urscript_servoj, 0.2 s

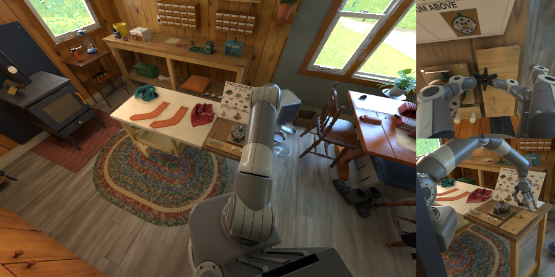R joints 28 64 -19 65 4 64 70, 611 -428 79, 0 0 -100, -72 -69 0, 30, tips 0 -30 158, 30 99 175, 0 24 161, -30 98 175. Torso joints 864. Base. Camera 12 137 894, 59 -16 -79, -26 -97 0
servoj([0.4801, 1.1165, -0.3361, 1.1329, 0.0724, 1.1133, 1.2155])
rq_move(204)
set_thumb([0.000, -0.030, 0.158])
set_index([0.030, 0.099, 0.175])
set_middle([0.000, 0.024, 0.161])
set_ring([-0.030, 0.098, 0.175])
set_torso([0.864])
set_base([0.000, 0.000, 0.0000])

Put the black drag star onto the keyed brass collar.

servoj([0.4653, 1.0637, -0.3067, 1.1829, 0.0356, 1.1036, 1.1002])
rq_move(228)
set_thumb([0.000, -0.024, 0.156])
set_index([0.030, 0.096, 0.176])
set_middle([0.000, 0.016, 0.156])
set_base([0.000, 0.000, 0.0001])
